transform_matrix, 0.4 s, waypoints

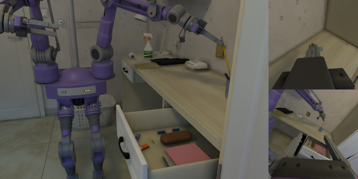R 423 -52 504, -13 97 -19, 91 20 36, 80. L 504 650 439, 52 69 -51, 80 -60 0, 6. Camera 1371 41 554, -92 23 -32, 24 97 -1
right matrix: -0.388 0.912 -0.132 0.423 0.129 0.196 0.972 -0.052 0.913 0.360 -0.193 0.504; gripper: 0.080
left matrix: 0.308 0.799 0.517 0.504 0.408 -0.602 0.686 0.650 0.859 0.000 -0.511 0.439; gripper: 0.006

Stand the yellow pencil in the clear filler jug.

right matrix: -0.387 0.912 -0.132 0.423 0.129 0.196 0.972 -0.051 0.913 0.360 -0.193 0.504
left matrix: 0.309 0.799 0.517 0.517 0.410 -0.602 0.685 0.667 0.858 0.000 -0.513 0.369; gripper: 0.000
